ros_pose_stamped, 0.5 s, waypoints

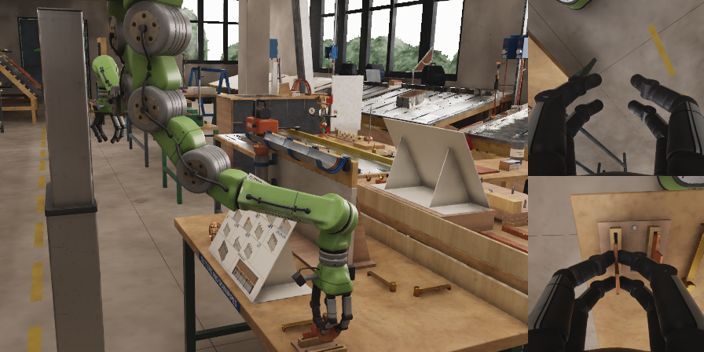R 385 -466 81, 0 -1 -100, -1 100 -1, 0, tips 18 -6 145, 18 7 146, -18 7 146, -18 -5 146. L 31 590 352, 0 0 -100, -82 57 0, 33, tips 19 24 146, 18 -25 147, -18 -24 147, -18 24 147. Base. Camera -129 -1347 647, 36 90 -22, 93 -37 2
right_pose: {position: {x: 0.3853, y: -0.4658, z: 0.0814}, orientation: {x: 0.004, y: -1.000, z: 0.007, w: 0.001}}
right_gripper: {position: 0.0000}
right_thumb: {thumb_x: 0.0184, thumb_y: -0.0059, thumb_z: 0.1452}
right_index: {index_x: 0.0184, index_y: 0.0066, index_z: 0.1463}
right_middle: {middle_x: -0.0184, middle_y: 0.0075, middle_z: 0.1457}
right_ring: {ring_x: -0.0184, ring_y: -0.0052, ring_z: 0.1457}
left_pose: {position: {x: 0.0315, y: 0.5899, z: 0.3520}, orientation: {x: 0.462, y: -0.887, z: 0.000, w: 0.002}}
left_gripper: {position: 0.0331}
left_thumb: {thumb_x: 0.0187, thumb_y: 0.0243, thumb_z: 0.1464}
left_index: {index_x: 0.0184, index_y: -0.0248, index_z: 0.1467}
left_middle: {middle_x: -0.0184, middle_y: -0.0241, middle_z: 0.1466}
left_ring: {ring_x: -0.0184, ring_y: 0.0240, ring_z: 0.1467}
base: {forward: 0.0000, left: 0.0000, turn_left: 0.000}

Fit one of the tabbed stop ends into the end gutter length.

right_pose: {position: {x: 0.4728, y: -0.3528, z: 0.1978}, orientation: {x: -0.076, y: -0.997, z: -0.003, w: 0.015}}
right_thumb: {thumb_x: 0.0184, thumb_y: 0.0276, thumb_z: 0.1193}
right_index: {index_x: 0.0184, index_y: -0.0417, index_z: 0.1012}
right_middle: {middle_x: -0.0184, middle_y: -0.0399, middle_z: 0.1035}
right_ring: {ring_x: -0.0184, ring_y: 0.0415, ring_z: 0.1021}
left_pose: {position: {x: 0.0319, y: 0.5897, z: 0.3520}, orientation: {x: 0.462, y: -0.887, z: 0.000, w: 0.003}}
left_gripper: {position: 0.0333}
left_thumb: {thumb_x: 0.0189, thumb_y: 0.0240, thumb_z: 0.1461}
left_index: {index_x: 0.0184, index_y: -0.0256, index_z: 0.1467}
left_middle: {middle_x: -0.0184, middle_y: -0.0233, middle_z: 0.1460}
left_ring: {ring_x: -0.0184, ring_y: 0.0237, ring_z: 0.1467}
